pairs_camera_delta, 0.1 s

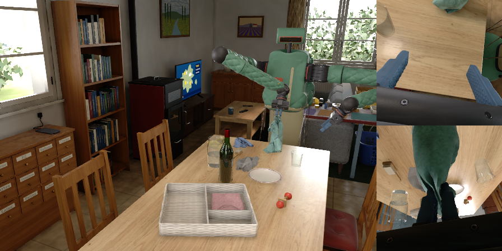R 606 -52 2121, -25 94 -25, 93 15 -33, 8. L 843 13 1960, -56 67 49, 43 -27 86, 90. Base. Camera 811, 0 -95 -30

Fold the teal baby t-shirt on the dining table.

R: position x=+10 y=+11 z=+25 rotation rx=+0.1 ry=-0.1 rz=+0.0 grip=-2 | L: position x=+0 y=+0 z=+0 | base forward=+0 left=+0 turn_left=+0.0
